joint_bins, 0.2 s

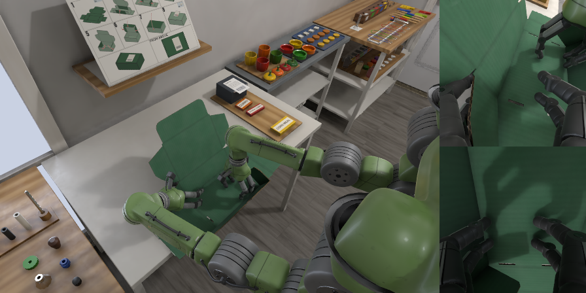R joints -19 -7 85 11 38 -114 56, 495 -47 819, -6 -1 -100, 100 2 -6, 59, tips 19 -38 147, 18 37 146, -18 36 146, -18 -38 147. L joints 13 7 52 29 91 -114 48, 580 108 855, 10 -79 -60, -94 -28 21, 78, tips 19 43 146, 18 -51 146, -18 -44 147, -18 43 147. Torso joints 689. Base. Camera 114 461 1703, 47 -50 -72, -71 -71 3

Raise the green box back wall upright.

128 128 129 128 128 128 128 130 128 128 128 128 128 128 128 129 128 128 128 128 131 125 123 134 134 121 96 124 128 128 128 128 131 128 128 128 127 128 128 128 128 128 128 128
